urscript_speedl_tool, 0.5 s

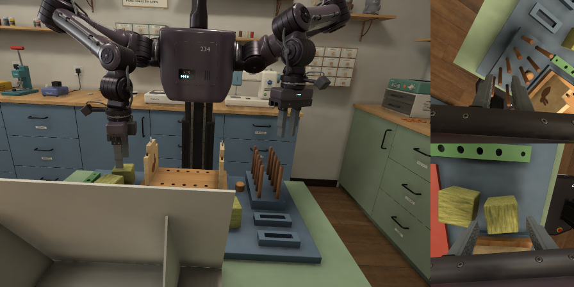R -263 307 704, 0 100 0, -13 0 99, 72. L 207 195 681, 0 100 0, -89 0 -46, 28. Base. Camera 409, 2 33 94, 100 -5 0

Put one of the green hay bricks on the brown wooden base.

speedl(in_tool([0.000, 0.005, 0.069, 0.00, 0.00, 0.00]), a=5) # right
rq_move(88) # right
speedl(in_tool([0.000, -0.001, -0.001, 0.00, 0.00, 0.00]), a=5) # left
rq_move(191) # left
set_base([0.000, 0.000, 0.000])
